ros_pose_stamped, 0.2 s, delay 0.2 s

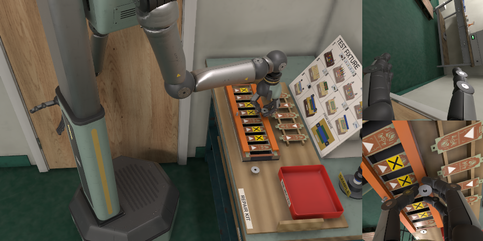R 501 -325 852, -1 -1 -100, 74 -67 0, 23, tips 0 -16 144, 23 7 143, 0 24 148, -23 7 143. L -218 254 655, -87 -17 -47, -50 39 77, 126, tips 0 76 145, 23 -74 147, 0 -74 147, -23 -74 147. Base. Camera -353 -1021 1845, 39 58 -71, 85 -53 3
right_pose: {position: {x: 0.5011, y: -0.3253, z: 0.8518}, orientation: {x: 0.913, y: 0.407, z: -0.005, w: 0.003}}
right_gripper: {position: 0.0225}
right_thumb: {thumb_x: 0.0000, thumb_y: -0.0159, thumb_z: 0.1436}
right_index: {index_x: 0.0230, index_y: 0.0069, index_z: 0.1430}
right_middle: {middle_x: 0.0000, middle_y: 0.0244, middle_z: 0.1476}
right_ring: {ring_x: -0.0230, ring_y: 0.0068, ring_z: 0.1429}
left_pose: {position: {x: -0.2179, y: 0.2541, z: 0.6550}, orientation: {x: 0.506, y: -0.692, z: -0.218, w: 0.467}}
left_gripper: {position: 0.1261}
left_thumb: {thumb_x: 0.0000, thumb_y: 0.0757, thumb_z: 0.1449}
left_index: {index_x: 0.0230, index_y: -0.0741, index_z: 0.1465}
left_middle: {middle_x: 0.0000, middle_y: -0.0741, middle_z: 0.1465}
left_ring: {ring_x: -0.0230, ring_y: -0.0741, ring_z: 0.1465}
base: {forward: 0.0000, left: 0.0000, turn_left: 0.000}

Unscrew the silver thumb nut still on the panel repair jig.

right_pose: {position: {x: 0.5005, y: -0.3301, z: 0.8521}, orientation: {x: 0.623, y: 0.782, z: -0.005, w: -0.002}}
right_gripper: {position: 0.0078}
right_thumb: {thumb_x: 0.0000, thumb_y: -0.0003, thumb_z: 0.1370}
right_index: {index_x: 0.0230, index_y: 0.0070, index_z: 0.1427}
right_middle: {middle_x: 0.0000, middle_y: 0.0061, middle_z: 0.1422}
right_ring: {ring_x: -0.0230, ring_y: 0.0073, ring_z: 0.1426}
left_pose: {position: {x: -0.2175, y: 0.2539, z: 0.6551}, orientation: {x: 0.506, y: -0.692, z: -0.219, w: 0.467}}
base: {forward: -0.0001, left: 0.0000, turn_left: 0.000}
